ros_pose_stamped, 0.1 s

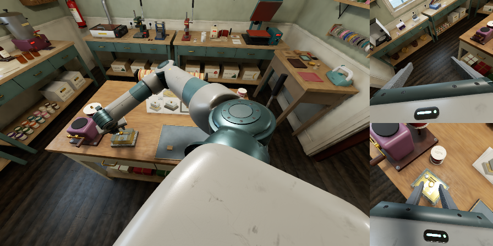R 677 -237 141, 45 -20 -87, -42 -91 0, 50. L 412 507 556, 81 4 -58, -7 -99 -16, 128. Base. Head -59 51. Camera 94 -64 770, 32 -54 -78, -86 -51 0
right_pose: {position: {x: 0.6775, y: -0.2369, z: 0.1414}, orientation: {x: 0.944, y: -0.209, z: 0.248, w: 0.054}}
right_gripper: {position: 0.0498}
left_pose: {position: {x: 0.4123, y: 0.5070, z: 0.5564}, orientation: {x: -0.888, y: 0.066, z: -0.452, w: 0.054}}
left_gripper: {position: 0.1280}
base: {forward: 0.0000, left: 0.0000, turn_left: 0.000}
head: {pan: -1.033, tilt: 0.892}

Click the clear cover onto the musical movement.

right_pose: {position: {x: 0.6579, y: -0.2284, z: 0.1916}, orientation: {x: 0.945, y: -0.210, z: 0.246, w: 0.055}}
left_pose: {position: {x: 0.4120, y: 0.5070, z: 0.5562}, orientation: {x: -0.888, y: 0.066, z: -0.453, w: 0.055}}
head: {pan: -1.031, tilt: 0.893}
